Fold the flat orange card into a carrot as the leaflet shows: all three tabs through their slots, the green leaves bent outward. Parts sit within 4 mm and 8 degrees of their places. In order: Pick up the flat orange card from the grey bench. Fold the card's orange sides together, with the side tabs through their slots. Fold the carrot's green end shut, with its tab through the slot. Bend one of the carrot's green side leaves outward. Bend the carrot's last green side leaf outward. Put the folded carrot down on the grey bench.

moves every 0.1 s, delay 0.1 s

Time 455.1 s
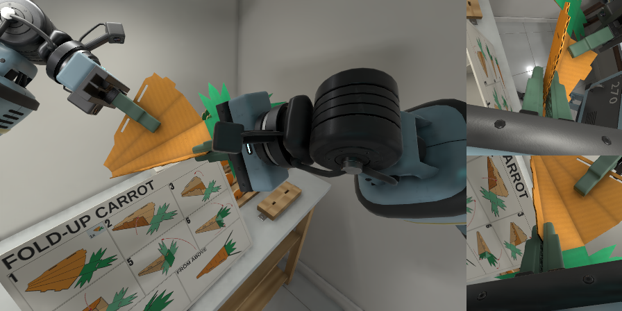C537 R485550319427549548472415545001e592564290 L467545329577561483518453414005e388553285

R502499498491504491500 L500506503509489505500
R503499497489504490500 L504513503507486506500
R503499497489504490500 L505514503506485507497
R503499497490504490500 L507516504504486509500
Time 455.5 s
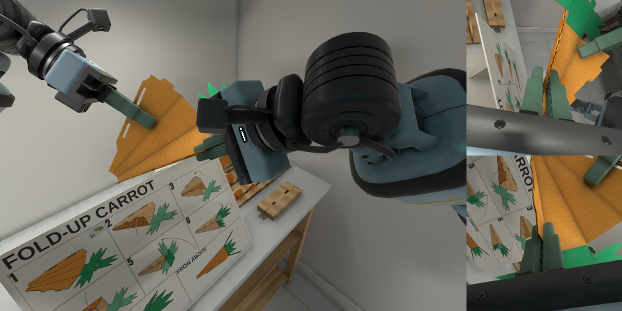C537 R486550318437564544465426557001e586554293 L466546330573568505536468412006e382552281

R503498497490505490500 L508518504503487510500
R503498497489505490500 L510519503502488512506
R503498497489504490500 L511520501502489513500
R503499497490504490500 L514521499503491514500
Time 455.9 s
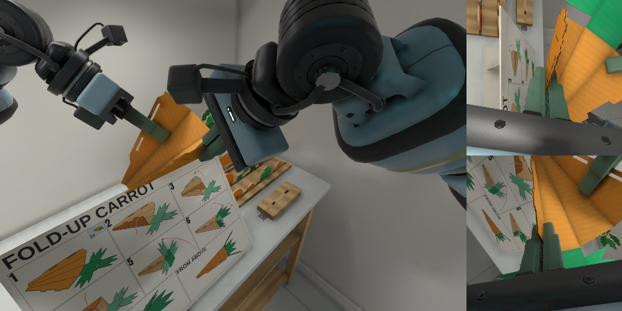C537 R487549317449578537459440569001e581547295 L470552331561577519554477419004e383550282

R503498497490504490500 L515520497503493515500
R502498498492504492500 L513515497503495512500
R501499499494502495500 L508508496502497509540
R500500500497498501500 L494488492500497505540e502483500
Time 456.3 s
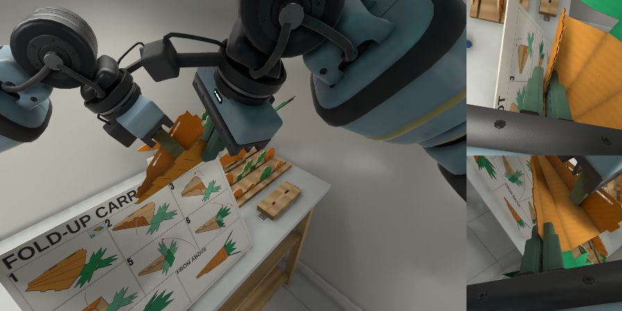C537 R489549316464589527456458579001e574540296 L475561331541586529566493425005e389546286

R499500501500494506500 L481470490497498502527
R498501502501490509500 L474472495493501498500
R498502502500487511500 L473485502488505493500
R497502503500486512500 L473492505486506491500
